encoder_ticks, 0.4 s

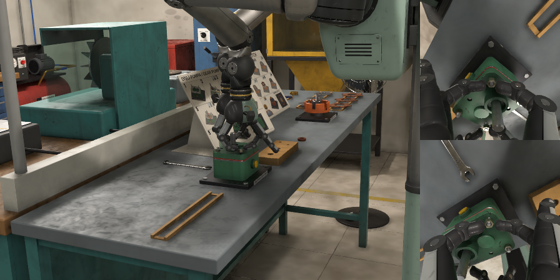R joints 94 25 -114 108 -68 -4 -71, 460 -106 96, 1 -1 -100, -45 -89 0, 14, tips 0 -17 129, 23 84 143, 0 15 130, -23 93 137. L joints 98 5 -118 111 -62 -3 50, 390 -8 95, 1 1 -100, 81 59 1, 12, tips 0 17 128, 23 -93 137, 0 -13 129, -23 -94 137. Torso joints 840. Base. Camera -187 1353 511, 43 -87 -25, -90 -43 -4
3121,2334,751,3282,1274,2004,1237,14,0,-17,129,23,84,143,0,15,130,-23,93,137,3165,2102,710,3312,1337,2019,2615,12,0,17,128,23,-93,137,0,-13,129,-23,-94,137,840,0,0,2048

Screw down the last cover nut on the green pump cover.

3146,2326,724,3284,1297,2024,996,6,0,-13,127,23,100,131,0,9,128,-23,101,130,3149,2116,734,3311,1313,2014,2854,0,0,12,127,23,-101,130,0,-8,127,-23,-101,131,836,0,0,2048
